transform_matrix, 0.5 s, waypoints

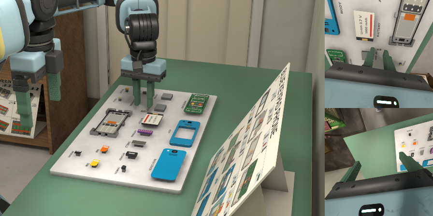R 388 -191 1019, 0 0 -100, 0 100 0, 110. L 462 242 844, 0 0 -100, -99 12 0, 25. Base. Camera 832 -1027 1468, -22 87 -44, 97 25 1
right matrix: -1.000 0.000 0.001 0.388 0.000 1.000 0.000 -0.191 -0.001 0.000 -1.000 1.019; gripper: 0.110
left matrix: -0.117 -0.993 0.005 0.462 -0.993 0.117 -0.002 0.242 0.001 -0.005 -1.000 0.844; gripper: 0.025
base: 0.000 0.000 0.000

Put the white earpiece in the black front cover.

right matrix: -1.000 0.000 0.000 0.387 0.000 1.000 0.000 -0.191 0.000 0.000 -1.000 1.018
left matrix: 0.003 -1.000 0.001 0.462 -1.000 -0.003 -0.001 0.242 0.001 -0.001 -1.000 0.841
